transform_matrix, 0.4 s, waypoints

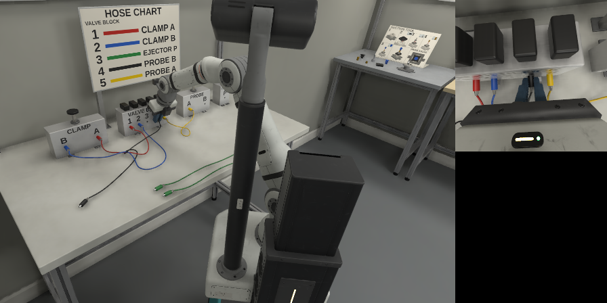R 523 529 908, 32 37 -87, 75 -66 0, 11. Base. Camera -629 168 1513, 84 3 -54, 8 -99 7
matrix: 0.572 0.754 0.324 0.523 0.656 -0.657 0.371 0.529 0.493 0.000 -0.870 0.908; gripper: 0.011
base: 0.000 0.000 0.000

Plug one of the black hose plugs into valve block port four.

matrix: 0.561 0.755 0.340 0.527 0.645 -0.656 0.392 0.533 0.519 0.000 -0.855 0.908; gripper: 0.000
